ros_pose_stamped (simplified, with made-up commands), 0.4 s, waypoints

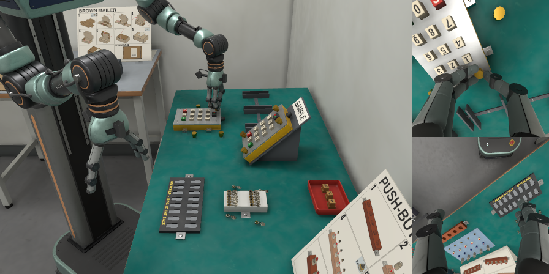R 476 -203 203, 0 0 -100, 0 100 0, 126, tips 0 -75 146, 12 74 147, -12 74 147. L 306 406 52, 0 0 -100, -15 99 0, 7, tips 0 13 145, 12 -11 146, -12 -11 147. Base. Camera 1031 -570 679, -53 66 -54, 79 61 -4
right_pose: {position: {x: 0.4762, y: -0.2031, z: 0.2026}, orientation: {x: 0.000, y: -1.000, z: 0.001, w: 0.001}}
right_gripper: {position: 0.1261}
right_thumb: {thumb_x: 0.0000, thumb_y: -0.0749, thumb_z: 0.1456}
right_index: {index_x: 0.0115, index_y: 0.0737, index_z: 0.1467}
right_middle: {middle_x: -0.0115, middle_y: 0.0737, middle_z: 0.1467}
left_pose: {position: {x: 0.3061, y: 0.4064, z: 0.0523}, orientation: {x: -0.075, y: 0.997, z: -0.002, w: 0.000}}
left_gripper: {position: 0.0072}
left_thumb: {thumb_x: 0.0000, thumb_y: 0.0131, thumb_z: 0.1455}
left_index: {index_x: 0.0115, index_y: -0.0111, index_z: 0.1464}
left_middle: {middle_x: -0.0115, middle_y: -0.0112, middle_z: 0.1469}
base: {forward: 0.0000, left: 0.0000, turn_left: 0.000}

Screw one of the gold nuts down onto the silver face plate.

right_pose: {position: {x: 0.4765, y: -0.2033, z: 0.2023}, orientation: {x: 0.000, y: -1.000, z: 0.001, w: 0.001}}
left_pose: {position: {x: 0.3079, y: 0.4065, z: 0.0527}, orientation: {x: 0.148, y: 0.989, z: 0.001, w: 0.001}}
left_gripper: {position: 0.0000}
left_thumb: {thumb_x: 0.0000, thumb_y: 0.0011, thumb_z: 0.1405}
left_index: {index_x: 0.0115, index_y: -0.0036, index_z: 0.1429}
left_middle: {middle_x: -0.0115, middle_y: -0.0017, middle_z: 0.1434}
base: {forward: 0.0002, left: 0.0000, turn_left: 0.000}
